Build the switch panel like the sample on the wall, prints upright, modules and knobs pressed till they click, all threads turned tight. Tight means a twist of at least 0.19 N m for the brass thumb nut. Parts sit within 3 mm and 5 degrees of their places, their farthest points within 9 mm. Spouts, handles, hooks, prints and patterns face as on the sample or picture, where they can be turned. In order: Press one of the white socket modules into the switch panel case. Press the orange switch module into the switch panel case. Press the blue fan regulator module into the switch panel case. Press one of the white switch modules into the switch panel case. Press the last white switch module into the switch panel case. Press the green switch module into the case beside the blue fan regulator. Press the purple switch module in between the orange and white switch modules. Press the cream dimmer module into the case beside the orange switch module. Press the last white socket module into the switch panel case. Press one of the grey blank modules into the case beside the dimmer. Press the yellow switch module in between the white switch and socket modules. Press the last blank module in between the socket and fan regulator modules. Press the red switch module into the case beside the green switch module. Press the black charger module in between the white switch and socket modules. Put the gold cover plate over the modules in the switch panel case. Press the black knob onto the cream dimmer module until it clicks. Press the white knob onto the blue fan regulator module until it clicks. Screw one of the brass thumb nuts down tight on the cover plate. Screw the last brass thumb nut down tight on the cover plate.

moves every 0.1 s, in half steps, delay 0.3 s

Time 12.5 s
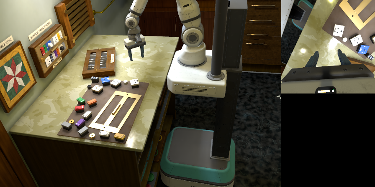C537 R474701594501600501407501462062e524564589

R492528486
R500512496
hold
hold
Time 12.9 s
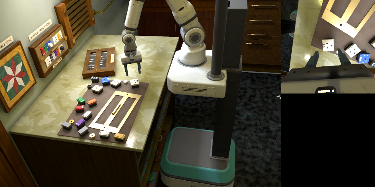C537 R468715580500600501402501480062e507571582

hold
R501504497499502498500
R502512492
R501524493
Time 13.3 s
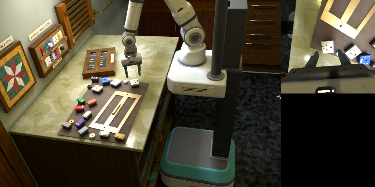C537 R468716579500600500402500481062e505572582

R501534497
R500540500
R500538500
R500528500
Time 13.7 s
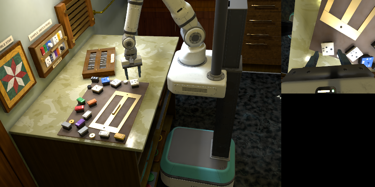C537 R468719578501600500402500482062e502573581

R502518499498500501460
R500508500498500501460
R501502502500500500460
R500498500500500500460
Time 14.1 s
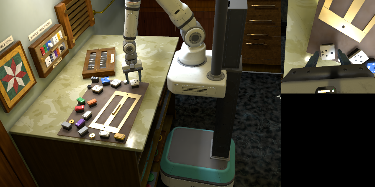C537 R468727578501600500402501482062e495578581

R502500499500500500460
R500500500500500500490
R500498500500500500490
R498490501500500500490
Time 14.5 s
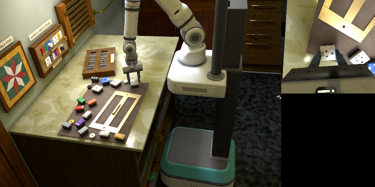C537 R468727578500600499402500482046e494579581

R496476505
R485454518
R471436535500502500500
R450436558500504500500
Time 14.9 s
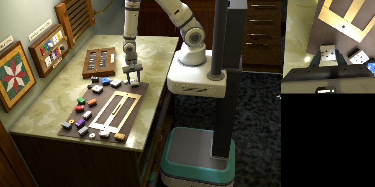C537 R468727578500600499402500482046e494579581

R431448578
R415472594502504499500
R407490603503506501500
R404498607
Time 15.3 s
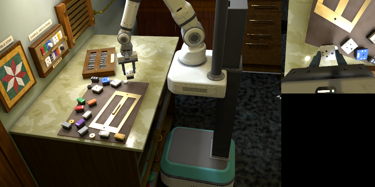C537 R461714587500600499401500483046e503573586

R404500607501504502500
R406500606500504500500
R406502606502506499500
R406502606503506501500
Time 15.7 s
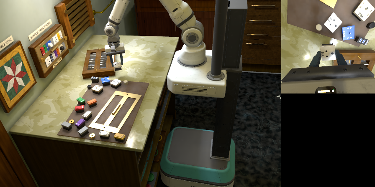C537 R441712608500600499401500486046e497577596

R405500604
R403500605501504502500
R405500604501504502500
R411502599501504502500
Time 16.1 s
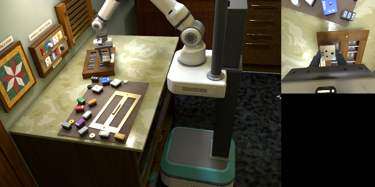C537 R422712629501600499400501490046e487588607

R421502588501504502500
R439506567501504502500
R458510547
R476510523
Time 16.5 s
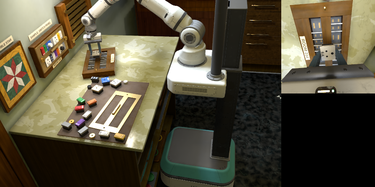C537 R405712648501600499400501492046e477603618

R491506508
R498502501
hold
hold
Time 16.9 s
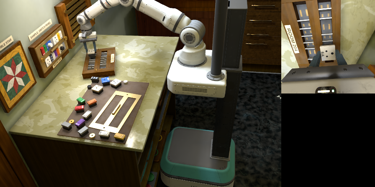C537 R395714659500600500400500494046e472615624

R502506499
R502512496
R502518496502502499500
R502520495
R501522497
